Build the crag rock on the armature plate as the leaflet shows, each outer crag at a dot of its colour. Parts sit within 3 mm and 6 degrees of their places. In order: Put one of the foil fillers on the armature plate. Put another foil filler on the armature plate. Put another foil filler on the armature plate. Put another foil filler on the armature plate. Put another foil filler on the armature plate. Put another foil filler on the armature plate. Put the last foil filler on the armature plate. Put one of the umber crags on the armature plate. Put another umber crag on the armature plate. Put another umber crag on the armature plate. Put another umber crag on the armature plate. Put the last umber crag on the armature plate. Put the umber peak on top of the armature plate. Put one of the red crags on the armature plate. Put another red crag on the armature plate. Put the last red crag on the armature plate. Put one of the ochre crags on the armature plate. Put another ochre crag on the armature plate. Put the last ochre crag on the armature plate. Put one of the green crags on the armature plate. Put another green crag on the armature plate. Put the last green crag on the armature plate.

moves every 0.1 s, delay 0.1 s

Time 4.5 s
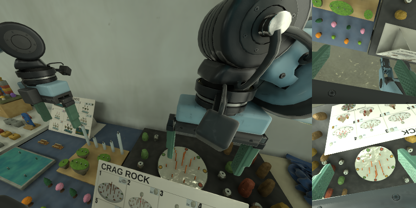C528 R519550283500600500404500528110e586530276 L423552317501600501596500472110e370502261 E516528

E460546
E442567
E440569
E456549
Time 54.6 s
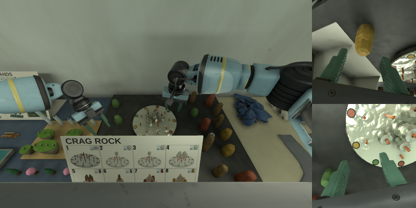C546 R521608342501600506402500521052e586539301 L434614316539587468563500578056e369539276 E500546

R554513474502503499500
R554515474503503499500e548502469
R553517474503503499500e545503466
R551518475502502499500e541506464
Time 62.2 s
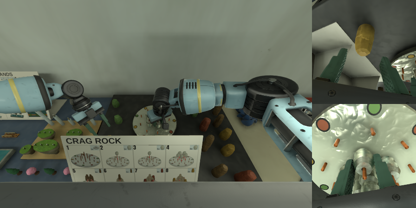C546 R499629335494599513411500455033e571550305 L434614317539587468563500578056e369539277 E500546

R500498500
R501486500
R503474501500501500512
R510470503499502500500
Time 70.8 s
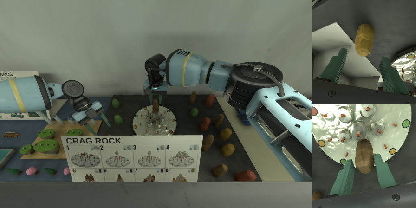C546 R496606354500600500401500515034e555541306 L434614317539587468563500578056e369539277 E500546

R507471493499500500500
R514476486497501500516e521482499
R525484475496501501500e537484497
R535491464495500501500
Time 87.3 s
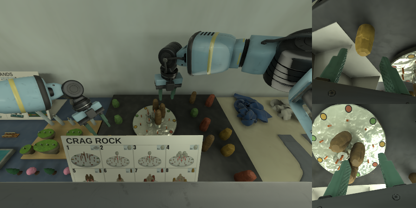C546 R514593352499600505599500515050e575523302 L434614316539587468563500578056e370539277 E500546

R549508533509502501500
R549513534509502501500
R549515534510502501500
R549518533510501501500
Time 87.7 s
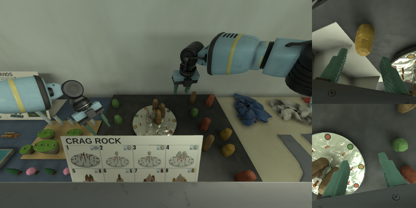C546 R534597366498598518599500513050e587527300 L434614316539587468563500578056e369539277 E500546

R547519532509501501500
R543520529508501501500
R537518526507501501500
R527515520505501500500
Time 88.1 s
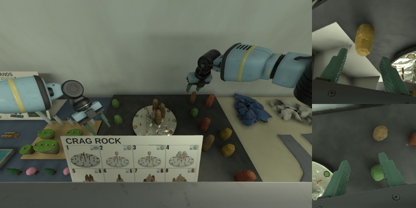C546 R552605378496596529599500511050e593533298 L434614316539587468563500578056e369539276 E500546

R517512513503501500500
R509507507
hold
hold
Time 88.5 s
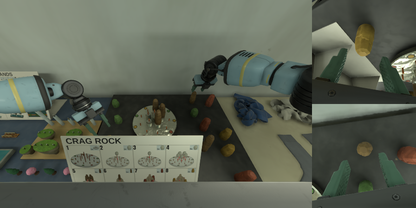C546 R561610385496594534599500510050e594538298 L434614316539587468563500578056e369539276 E500546

hold
hold
R497510503500500500492
R495519507
R496524509
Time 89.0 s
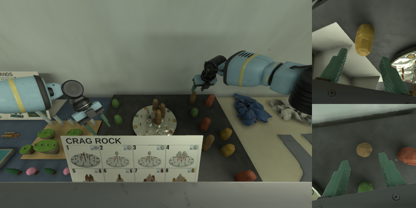C546 R560611385496594534599500510043e593539299 L434614317539587468563500578056e369539277 E500546

R498521509
R499517506
R500511504
R500507502
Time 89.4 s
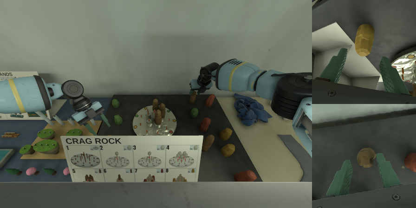C546 R559620388496594534599500510042e587546301 L434614316539587468563500578056e369539276 E500546

R500503502
R500501501
hold
R500501500500500500460
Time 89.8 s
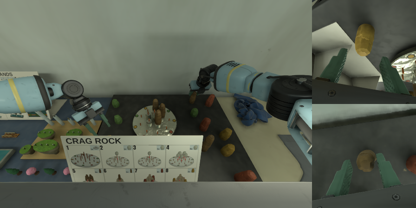C546 R559622389496594534599500510042e586547301 L434614316539587468563500578056e369539277 E500546

R500501500500500500460
R500501500500500500461
hold
hold
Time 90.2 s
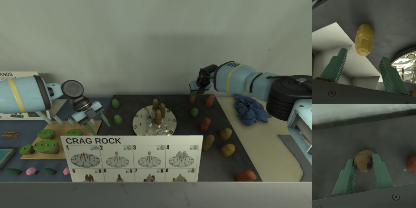C546 R559622389496594534599500510029e586547301 L434614316539587468563500578056e369539277 E500546

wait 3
R499485499500498500500e502487500
R497468498500496500500e506478498
R489451496500491500500
R479449489500486500500
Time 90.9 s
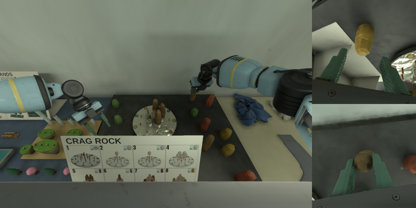C546 R558614389495594534599500514029e587543301 L434614317539587468563500578056e369539277 E500546

R468450484500482500500
R460455481500479500500
R454462478500477500500
R452467476500476500500
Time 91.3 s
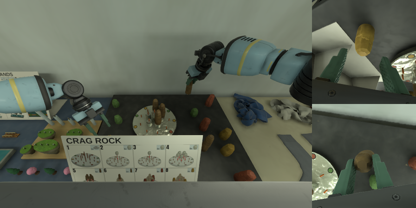C546 R541591380484594530589500546029e590530299 L434614317539587468563500578056e369539277 E500546

R449471474500475500500
R447476473500475500500
R446480472500475500500
R446484471500476500500e479491505
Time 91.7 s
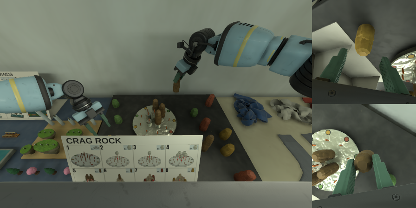C546 R518581369474594522565500576029e585525300 L434614317539587468563500578056e369539277 E500546

R445487471500476500500e475492506
R445492471500477500500
R446500472500480500500
R450506474500482500500
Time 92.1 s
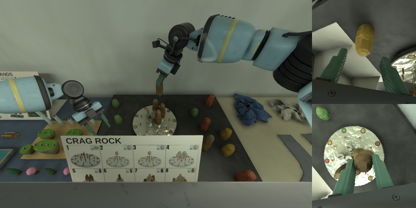C546 R497577358469594513540500592029e576523302 L434614316539587468563500578056e369539277 E500546

R462515480500486500500
R475523487500491500500
R488532494500495500500
R496538498
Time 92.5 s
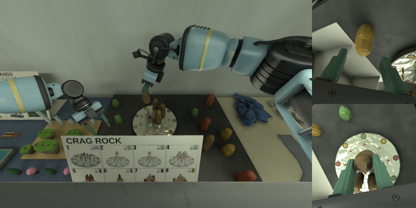C546 R482587350467594507521500598029e565529305 L434614317539587468563500578056e369539277 E500546

R500535500500499501500
R500526500
R501514500
hold
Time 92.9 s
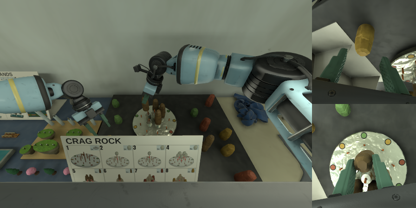C546 R482598350466594507520500598029e565535305 L434614316539587468563500578056e369539276 E500546

hold
R504501498
R508503496
R507503496
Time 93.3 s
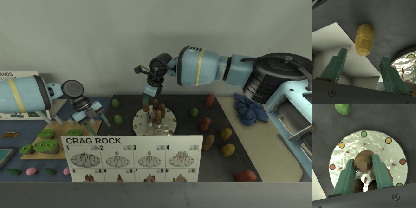C546 R483599349466594507521500598029e566535305 L434614317539587468563500578056e369539277 E500546

R504503497
R502504499
R501505500
R500507500
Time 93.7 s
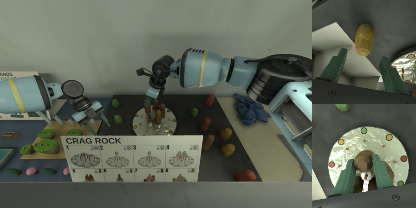C546 R485601348466594507520500598029e569536305 L434614317539587468563500578056e369539277 E500546

R500508500
hold
R500502500
hold
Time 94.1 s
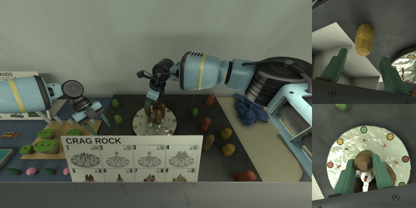C546 R485603348466594507520500598029e569538305 L434614317539587468563500578056e369539277 E500546

hold
R500504500e498498500
R500509500
R500507500
R500505500500500500510
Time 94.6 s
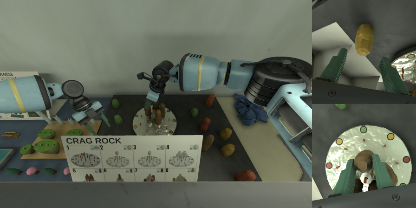C546 R485606348466594507520500598029e568538305 L434614317539587468563500578056e369539277 E500546

R500502500500500500505
hold
hold
R500498500
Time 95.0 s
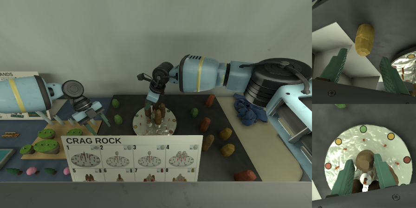C546 R485607348466594507521500598034e568538305 L434614317539587468563500578056e369539277 E500546

R500486500
R501473498500499500516
R507468493500496500500
R515470486500492501500
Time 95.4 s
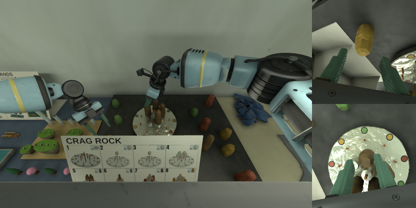C546 R485599347466594507519500598042e569535305 L434614317539587468563500578056e370539277 E500546

R526475475500488502500
R535479465500484502500
R541484459500481502500
R542489457500479502500
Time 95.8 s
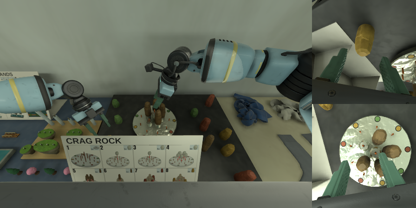C546 R498588335463593500499500600050e583530301 L434614317539587468563500578056e369539277 E500546

R542494455499478502500e547502478
R542498454498477502500e544505476
R542501453498476502500e542509474
R542503453498475503500e538510472
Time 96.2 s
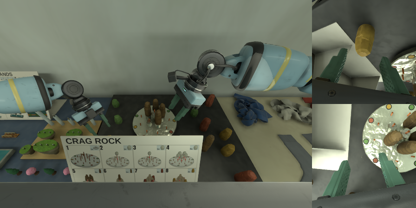C546 R516586316462591487467500594050e604531292 L434614316539587468563500578056e369539276 E500546

R541507453498475503500
R540510452498476502500
R539514452497476501500
R537517451497477501500
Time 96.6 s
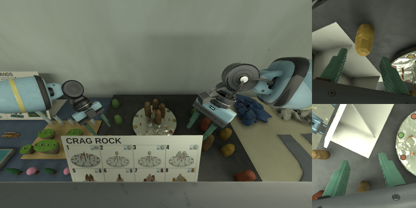C546 R533589295466590472436499577050e620536279 L434614317539587468563500578056e369539277 E500546

R534522451497478501500e523511471
R530526453498480501500e519511473
R522530458498483501500e512513480
R513531465498486500500
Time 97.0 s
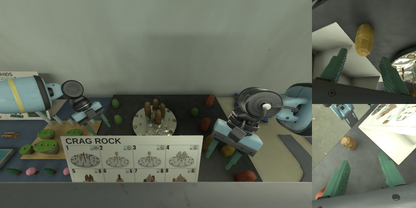C546 R547598274474588460415500553050e630541266 L434614316539587468563500578056e369539276 E500546

R505527475498490500500
R501522484499494500500
R500512492500497500500
R500504497
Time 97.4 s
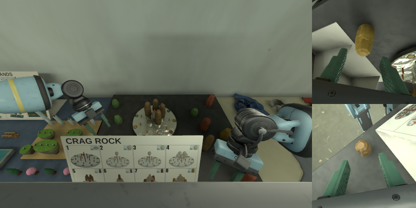C546 R549609265479587455409500541050e632547263 L434614316539587468563500578056e369539276 E500546

hold
hold
R496509494499500500492
R493518487
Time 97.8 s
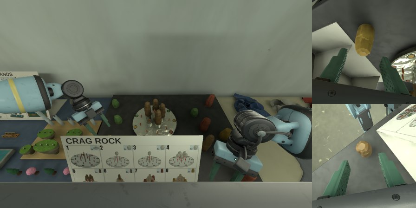C546 R549611264480587454409500541049e631548264 L434614316539587468563500578056e369539277 E500546

R493523485
R495523487
R496519490
R497512494
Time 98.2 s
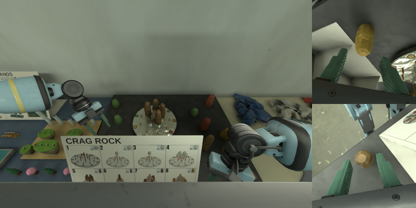C546 R546619258480586454409500541042e630552265 L434614316539587468563500578056e369539277 E500546

R498507496
R499504498
hold
hold
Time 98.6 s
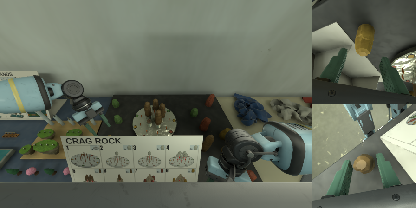C546 R546622257480586454409500541042e629554266 L434614316539587468563500578056e369539276 E500546

R500500500500500500460
R500500500500500500460
R500500500500500500465
hold
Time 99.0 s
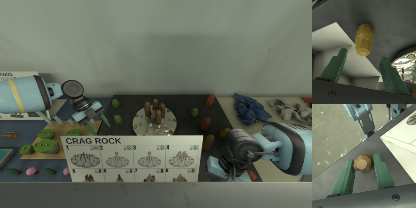C546 R546622257480586454409500541031e629554266 L434614316539587468563500578056e369539276 E500546

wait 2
R500484502500501500500e502489499
R501468505500502500500e504482496
R503458515501504500500e506478493
R507456526500507500500
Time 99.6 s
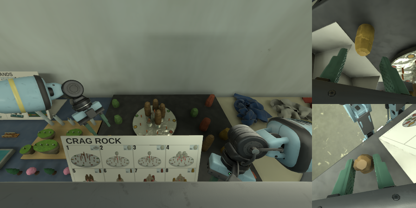C546 R546616258479587455409500542031e630550265 L434614317539587468563500578056e369539277 E500546

R510458539499509500500
R511461547499510500500
R509465552500511500500
R507468554500512500500e496487508
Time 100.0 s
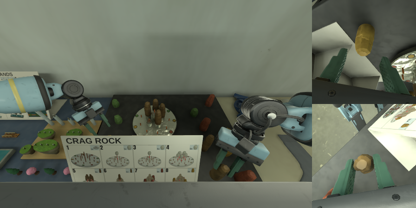C546 R550598273473586457415500553031e632543262 L434614317539587468563500578056e369539277 E500546

R505471555500512500500e491487514
R501472556500513500500e488488518
R495473557501514500500e484489523
R488475556501514500500e479490528
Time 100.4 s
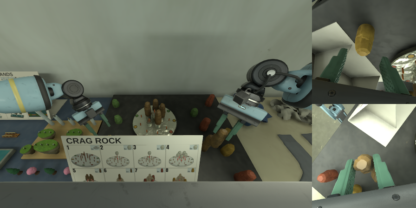C546 R552583301465586464429500570031e627536271 L434614317539587468563500578056e369539277 E500546

R478477553500514500500e474488531
R468478549500514500500
R457482542501514500500
R448486534501514500500
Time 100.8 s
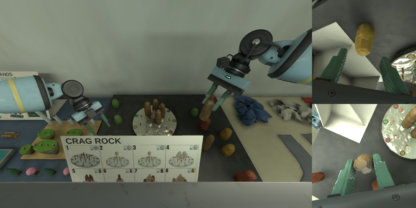C546 R543574321459586470443501582031e618532281 L434614316539587468563500578056e369539276 E500546

R442490525501513500500e462489527
R439495517500513500500e463491523
R437500510500513501500e462492521
R436506506501512501500e462494519
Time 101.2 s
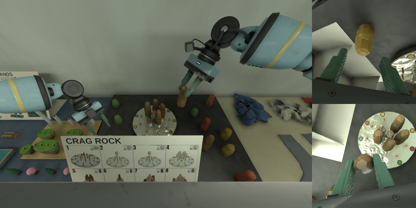C546 R519569333455587480460501592031e601528293 L434614317539587468563500578056e369539277 E500546

R438512503501511500500e461497517
R443520500500510500500e463502515
R454526499500508501500
R469534498500506501500
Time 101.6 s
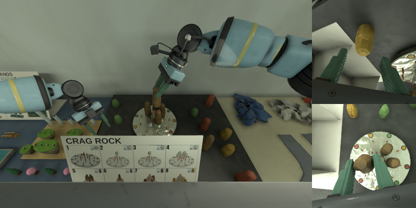C546 R491575335452587488477501597031e582528301 L434614316539587468563500578056e369539277 E500546

R484540499501504500500
R495544499501502500500
R499538499
R500528500
